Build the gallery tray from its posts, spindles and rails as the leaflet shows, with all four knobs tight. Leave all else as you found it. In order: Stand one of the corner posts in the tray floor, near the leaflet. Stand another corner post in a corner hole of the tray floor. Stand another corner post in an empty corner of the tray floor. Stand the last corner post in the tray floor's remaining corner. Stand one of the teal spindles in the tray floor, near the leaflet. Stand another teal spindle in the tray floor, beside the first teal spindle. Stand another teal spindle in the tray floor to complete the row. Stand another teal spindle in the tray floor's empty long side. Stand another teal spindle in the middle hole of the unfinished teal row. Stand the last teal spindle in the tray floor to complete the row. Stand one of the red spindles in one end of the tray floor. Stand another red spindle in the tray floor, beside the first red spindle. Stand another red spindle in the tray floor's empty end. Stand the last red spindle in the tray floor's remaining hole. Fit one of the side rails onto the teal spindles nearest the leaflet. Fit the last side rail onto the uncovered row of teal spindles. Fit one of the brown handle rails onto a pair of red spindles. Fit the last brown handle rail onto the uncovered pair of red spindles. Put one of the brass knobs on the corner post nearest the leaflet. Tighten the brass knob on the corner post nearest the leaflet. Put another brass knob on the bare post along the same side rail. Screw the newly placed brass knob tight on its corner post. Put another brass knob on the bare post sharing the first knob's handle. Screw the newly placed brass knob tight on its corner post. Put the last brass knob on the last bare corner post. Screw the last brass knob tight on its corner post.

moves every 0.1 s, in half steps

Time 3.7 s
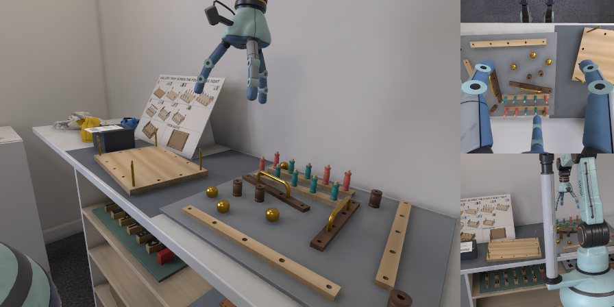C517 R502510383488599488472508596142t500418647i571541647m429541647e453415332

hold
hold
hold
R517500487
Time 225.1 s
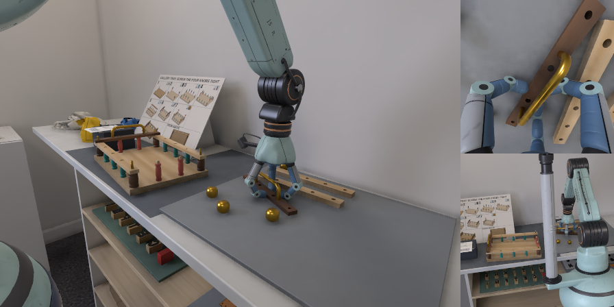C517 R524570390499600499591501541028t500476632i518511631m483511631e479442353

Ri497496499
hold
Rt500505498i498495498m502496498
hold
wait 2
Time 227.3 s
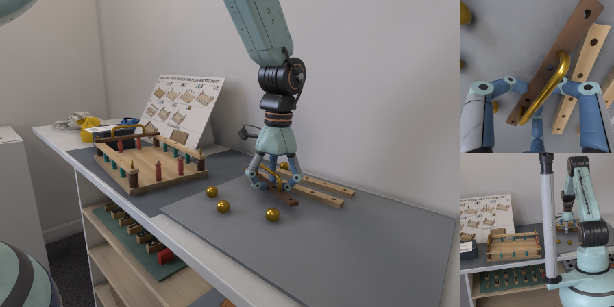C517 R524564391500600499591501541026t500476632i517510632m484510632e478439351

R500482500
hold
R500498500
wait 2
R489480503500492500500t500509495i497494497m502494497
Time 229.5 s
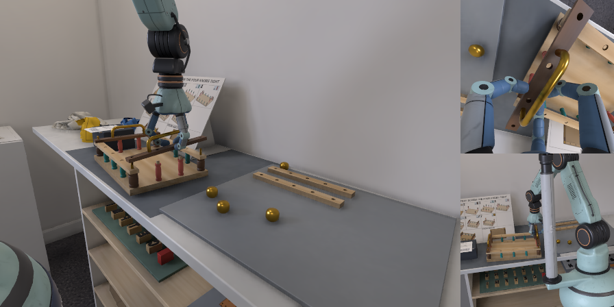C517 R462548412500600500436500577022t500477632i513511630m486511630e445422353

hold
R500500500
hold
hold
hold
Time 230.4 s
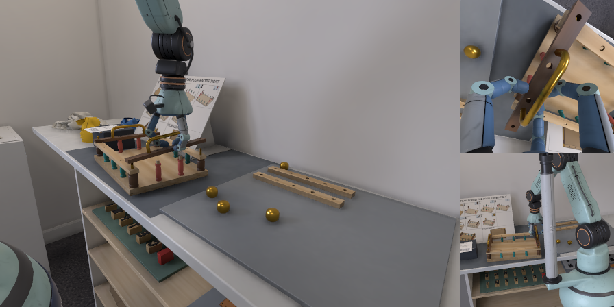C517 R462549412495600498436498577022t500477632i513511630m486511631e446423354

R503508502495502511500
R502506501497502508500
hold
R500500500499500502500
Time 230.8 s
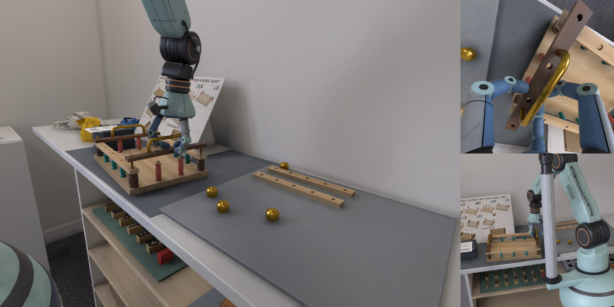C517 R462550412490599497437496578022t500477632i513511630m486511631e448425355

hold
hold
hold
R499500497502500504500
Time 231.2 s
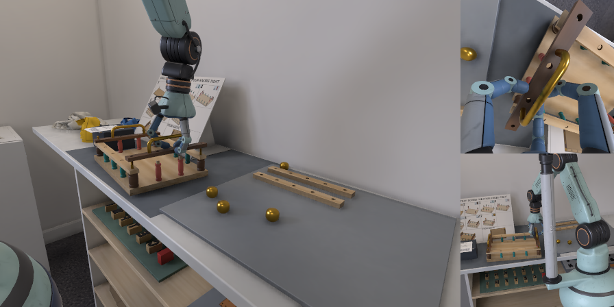C517 R462550412489599496437496578022t500477632i513511630m486511631e449425356

R499500497503498507500
R501502498
R501506498501500503500
R500510500
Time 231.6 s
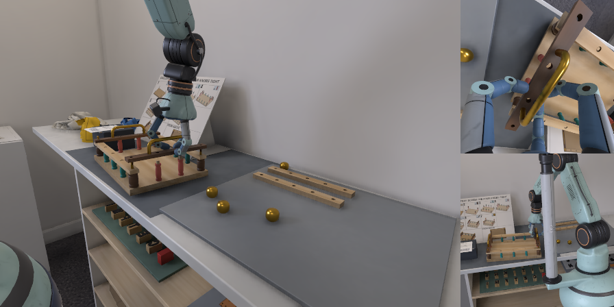C517 R462551412486599498437493577022t500477632i513511630m486511631e450426355

R500510500
hold
hold
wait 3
R500504500
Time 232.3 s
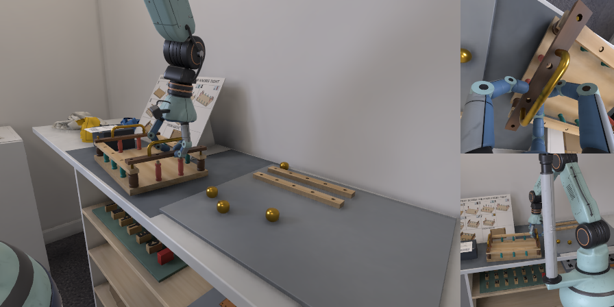C517 R462552412486599498437493577022t500477632i513511630m486511631e450426356

R500508500502500501500
R499508502
R497504501
R498500499
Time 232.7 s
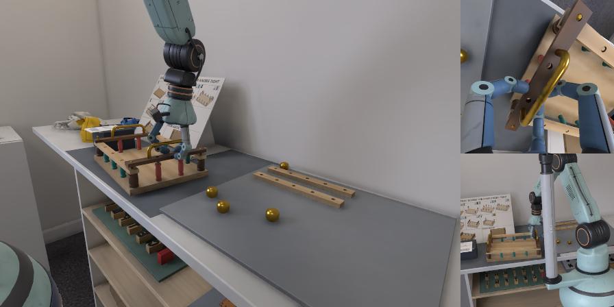C517 R462554412485599498437492577022t500477632i513511630m486511631e450427357

R500500496
R504502498
hold
R503502502
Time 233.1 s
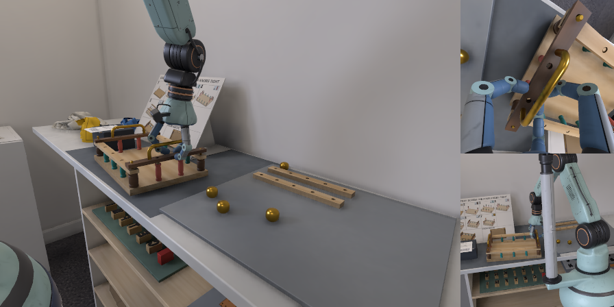C517 R462554411486599498437492577023t500477632i513511630m486511631e450427357

R501502503
R499502502
R497502501
R498502499t500505498
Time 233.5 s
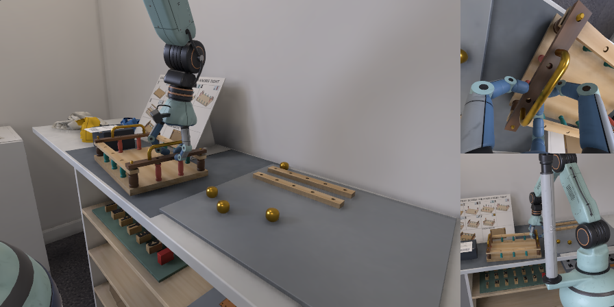C517 R462554412486599498437492577023t500477632i513511630m486511631e450427357

R499500497
R502500497
R503502499m501497498
R503502502
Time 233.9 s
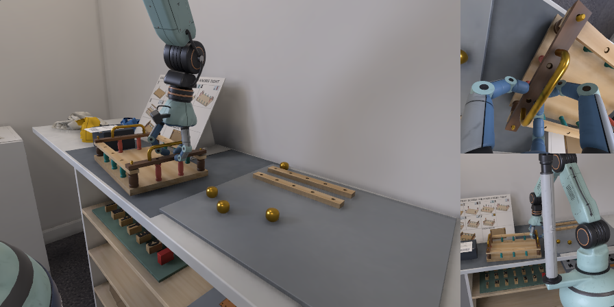C517 R462555411486599498437492577023t500477632i513511630m486511631e451427357

R501500503
hold
hold
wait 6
R500504500499500502500i499496498m501496499
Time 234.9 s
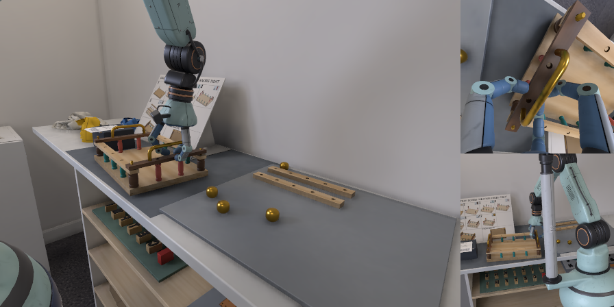C517 R462555412485599498437492577023t500477632i513511630m486511630e451427357

R500508500498500503500
R500508500498500503500
hold
hold
hold
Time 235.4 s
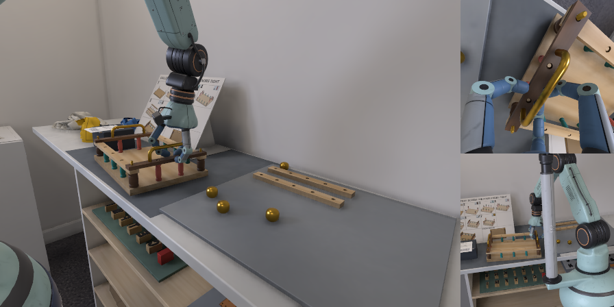C517 R462556412484599497437492577022t500477632i513511630m487511630e451428358

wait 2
Rt500502499i499498499m500498499
R501500498t500499500i501500500m499500500
Rt500497500i502501500m498501500
Rt500495500i505502500m496502500
R500500500t500490501i511505501m489505501
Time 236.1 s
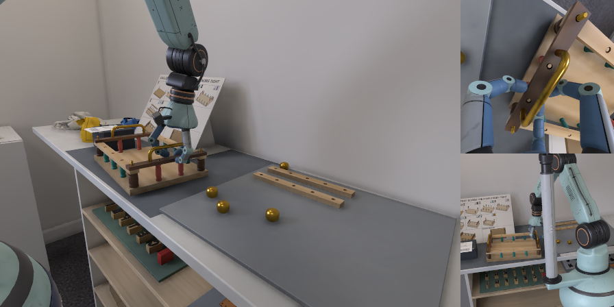C517 R462556411484599497437492577029t500473633i516512630m484513630e451428358

Rt500494501i511504502m486505502
Rt500497500m490503502
Ri505501501m496501501
R500482500
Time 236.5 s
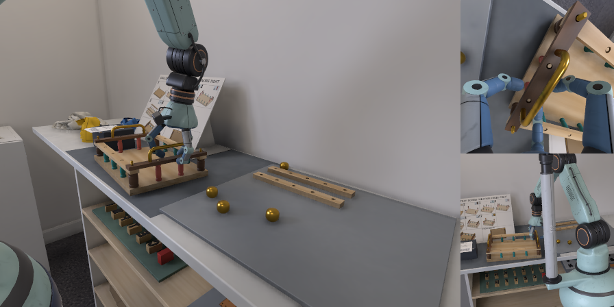C517 R462556411484599497437492577046t500468633i526515632m473516632e451428358

R499456497500502500500t500501500
R501436487500512496500
R505424473500522493500
R505432465501528491500
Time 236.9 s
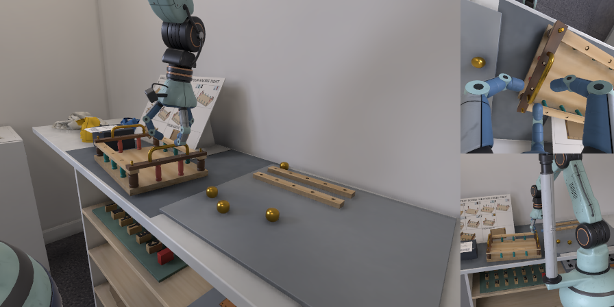C517 R463541408487599500446493584046t500469633i526515632m474516632e448421349

R505454461499532490500
R508470460497534489500
R509480463497534489500
R508486465496530491500
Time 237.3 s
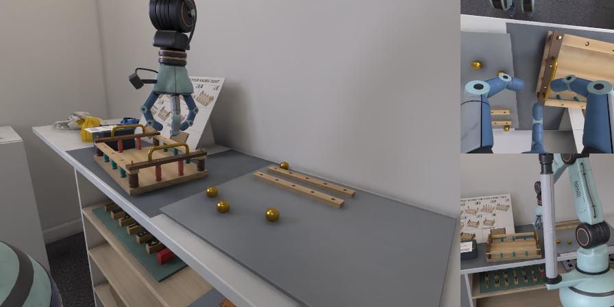C517 R465535399496600501468498595046t500469633i527515632m474516632e443414338

R506490468497526493500
R505492477497520493500
R502496485498514496500
R501498491498508499500
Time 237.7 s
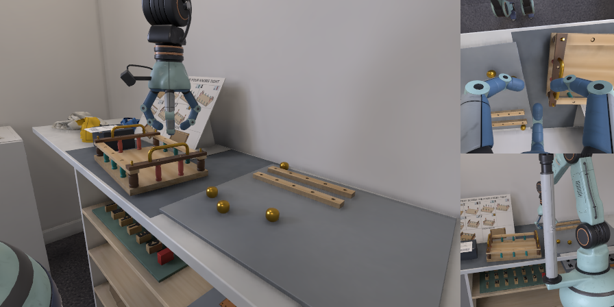C517 R466533395499600500482500598046t500469633i527515632m474516632e442412334

hold
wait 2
Rt500499500i501500501m499500501
Rt500492507i508504508m492504508
Rt500480513i522513515m477512515
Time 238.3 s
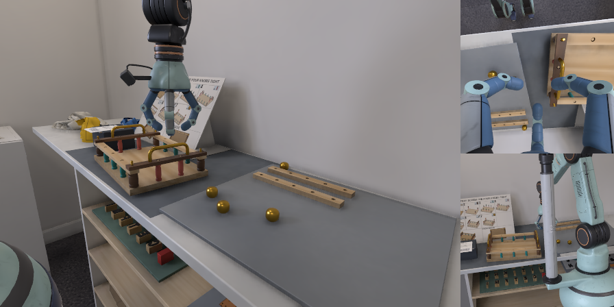C517 R466533395499600499482501598055t500465637i531518637m469518637e442412334

Rt500461514i535520514m465520514
Rt500458507i532519507m468518507
Ri521512501
Rt500485498i513508498m487507498
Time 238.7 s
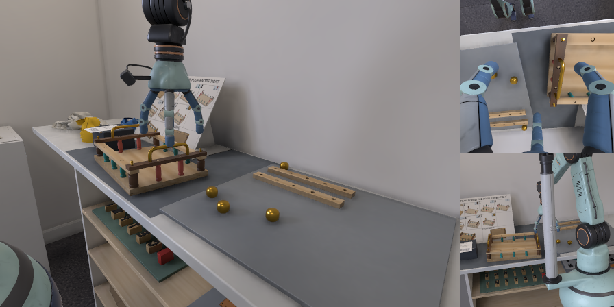C517 R466533395499600499482501598137t500421647i565538648m435538648e442412334

Ri507504499
hold
Rt500499500m499501500
hold
R509500505t500513500i490494500m511494500
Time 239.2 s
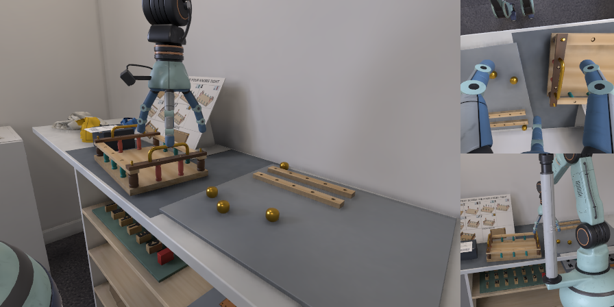C517 R466533395499600499482501598142t500418646i571541647m429541647e442412334

R523500512501498498500t500513500
R537502520t500511500i491495500
R549508528503498499500t500507499i491495499m509495499
R559514534503496499500t500506500i491495500m510494500
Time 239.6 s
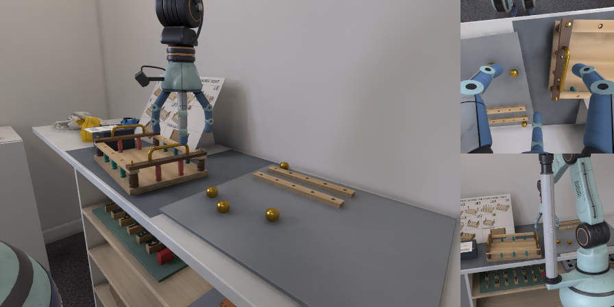C517 R473534399500600500481500598121t500432647i560534647m441534647e445414337

R567518537504496498500t500505500i491495500m510494500
R568520538506496499500t500506500i490494500m511494500
R568522538506496499500t500507500i490494500m510494500
R568522538504496498500t500507500i490494500m510494500
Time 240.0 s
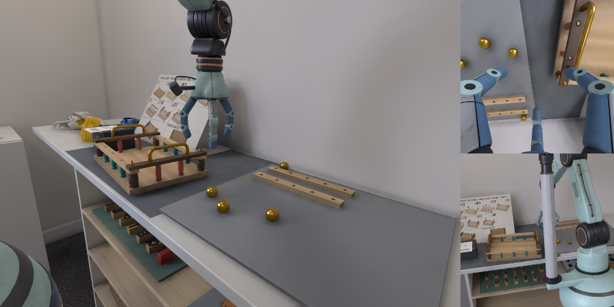C517 R488538407500600503478497597097t500440647i548528647m454527647e453421346

R570522539504496498500t500508500i490494500m510494500
R568522538506498499500t500508500i490494500m510494500
R567522539506498499500t500508500i490494500m510494500
R568522538504496498500t500508500i489494500m510494500
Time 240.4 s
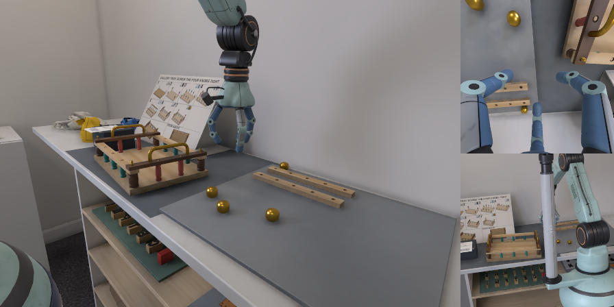C517 R503543415500600506475494597073t500449647i536521647m465520647e462429353

R568522538504496498500t500511500i489494500m511494500
R568522538506496499500t500512500i489494500m511494500
R567520539506496499500t500512500i495497500m505497500
R568522538506496499500t500512500i495497500m504497500
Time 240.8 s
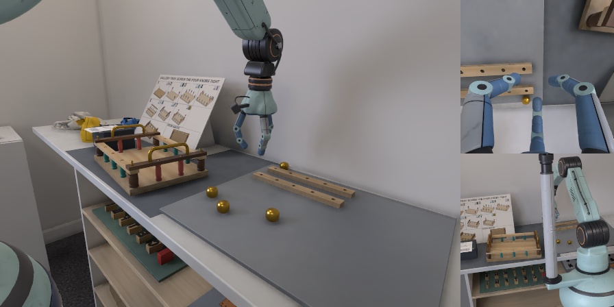C517 R519548423500600508472492596047t500462647i525514647m476514647e471441359

R568522538506496499500t500512500
R567522537506498499500t500502499i495497498m505497498
R562522533504498498500t500504498i490494497m509495497
R550522529504498498500t500502499i498499499m502499499
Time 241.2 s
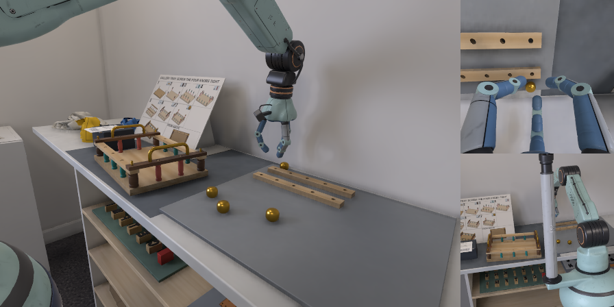C517 R533553431500599511470489595034t500471646i520511646m481511645e479455364

R542522524504498498500t500507499i495497499m505498499
R530522516t500510498i493496497m507496497
R517522511t500501501i504502501m496503501
R507516507503500499500m494503502
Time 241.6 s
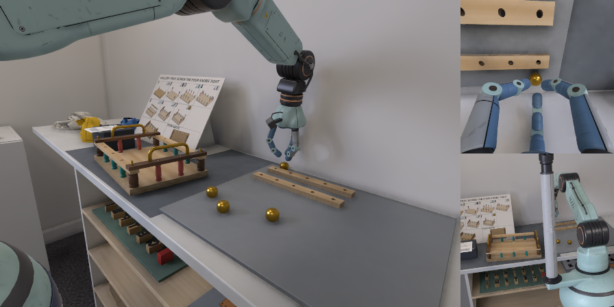C517 R540558435500599513469488594019t500479644i514508644m486508644e483465367

hold
hold
hold
hold
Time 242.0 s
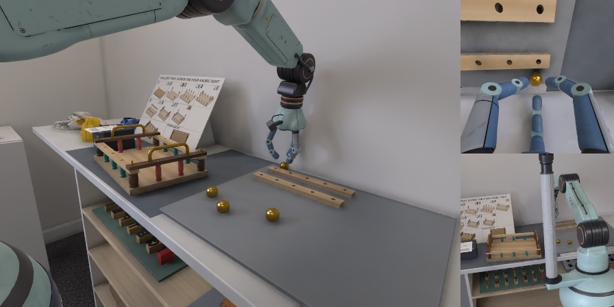C517 R540559435500599514469487594033t500475646i521512646m479512646e484466367

hold
R502516501
R502530501
R500530500
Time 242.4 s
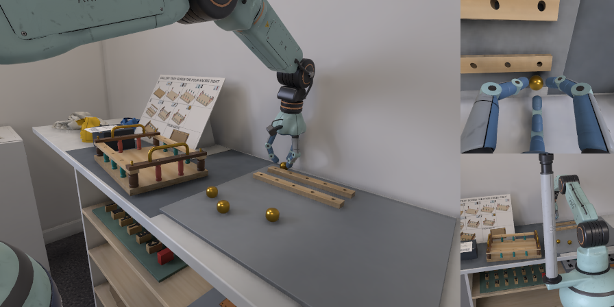C517 R540562435500599513469487594033t500475646i521512646m479512646e484468367

R500522500
R500512500
hold
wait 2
Rt500504500i497498500m504498500
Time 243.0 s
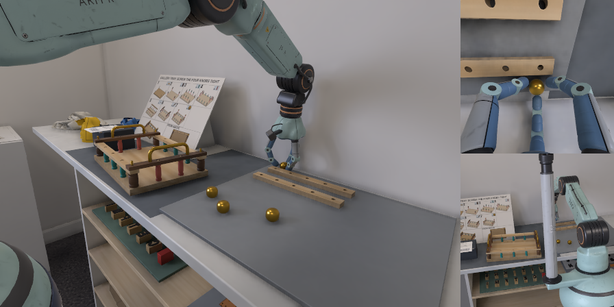C517 R540565435501599514469487594033t500475646i521512646m479512646e484469368

hold
Rt500504500
Rt500504500i497498500m504498500
Rt500505500i497498500m504498500
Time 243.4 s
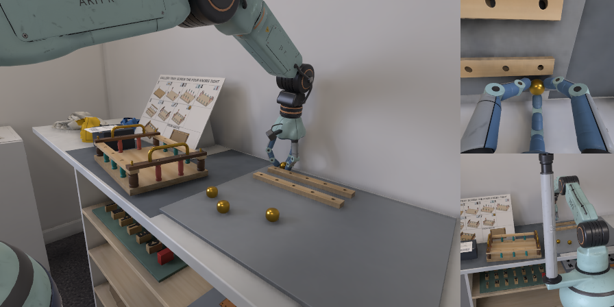C517 R540565435501599514469487594025t500480647i518510646m483510647e484469368

Rt500499500i497498500
Rt500502499i498499499m503498499
Rt500506497i493496497m508495496
Rt500512495i488494494m512493493
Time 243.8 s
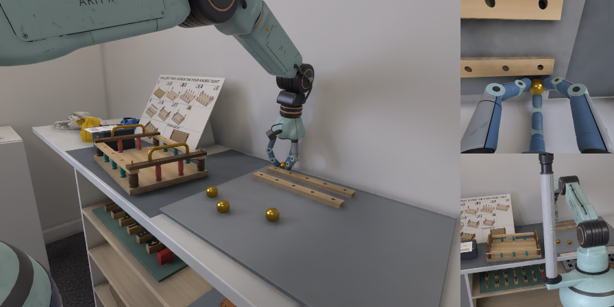C517 R540565435501599514469487594023t500480646i517510646m484509647e484469368

Ri487493493m513492492
hold
R500496500
R500486500m512492494
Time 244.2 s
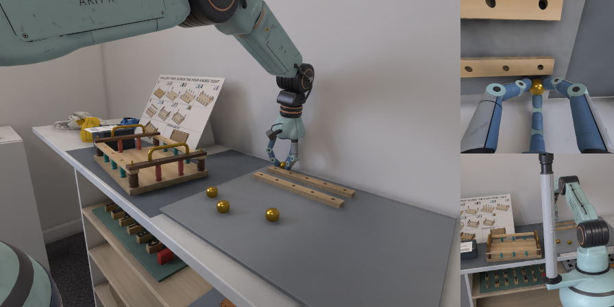C517 R540565435500599513469487594021t500481646i517509646m485509646e484469368

R500470500
R500466500
R500470500
R500482500
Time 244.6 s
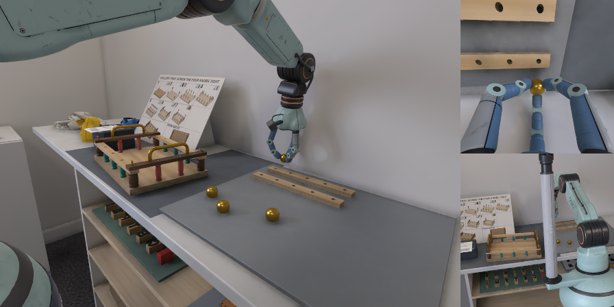C517 R540558435501599514469487594021t500481646i516509646m484509646e484466367

R500492500
R500498500
hold
hold
R487480502
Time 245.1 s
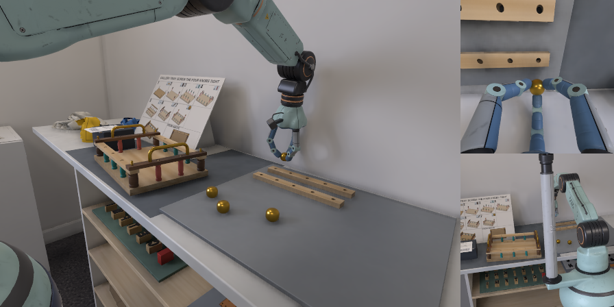C517 R540558435500599513469487594021t500481646i516509646m484509646e483465367

R470462507
R439462514500502500500
R412474521
R400482525499504502500
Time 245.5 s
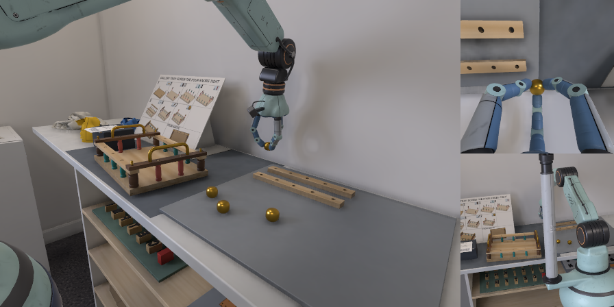C517 R525550439501599514470487595021t500481646i516509646m484509646e476455367

R398488524
R398490524500504500500
R398490524500504500500
R397490526
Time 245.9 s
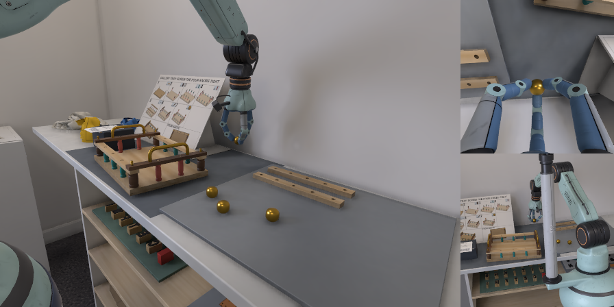C517 R505548444502599514473487595021t500481646i516509646m484509646e465446368

R399490530499502502500
R400490532499504502500
R399492534500504500500
R401490538500504500500
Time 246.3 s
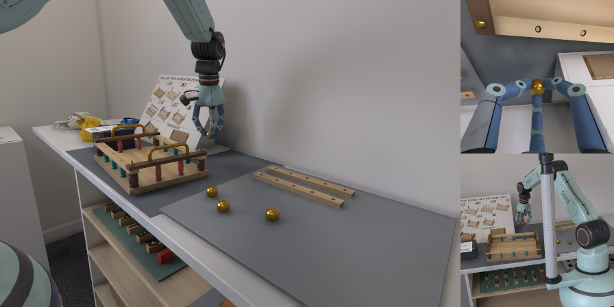C517 R481546452502599513475488596021t500481646i516509646m484509646e454442371

R403488539
R405488543499504502500
R407488548
R407490551502504501500
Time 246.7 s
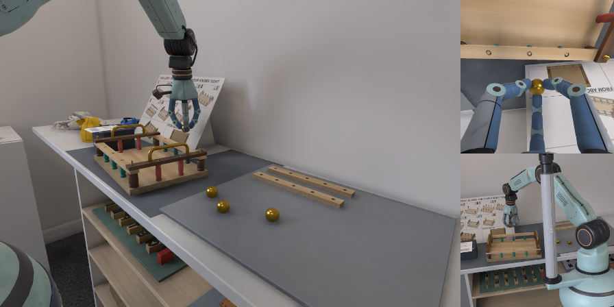C517 R460544462502599512478488597021t500481646i516509646m484509646e445443376

R409490552502504501500
R409490552
R411490553500502500500
R421494548500504500500i489493494
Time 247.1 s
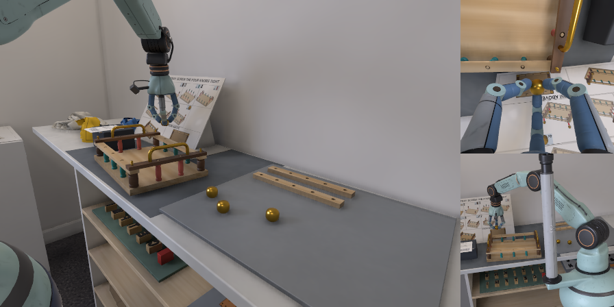C517 R440542474503599512480489597021t500481646i516509646m484509646e435450382

R436500538
R458510526502502501500
R478518512
R492512505
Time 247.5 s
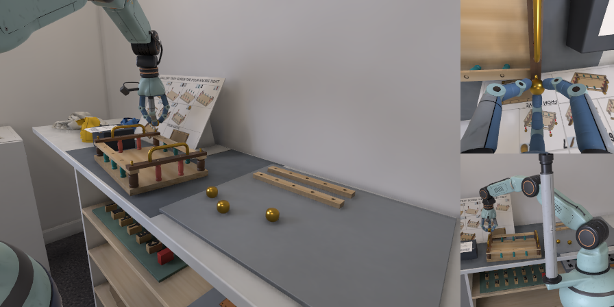C517 R432544479503599513482488598021t500481646i517509646m484509646e430457387

hold
hold
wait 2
R500506500
R500512500
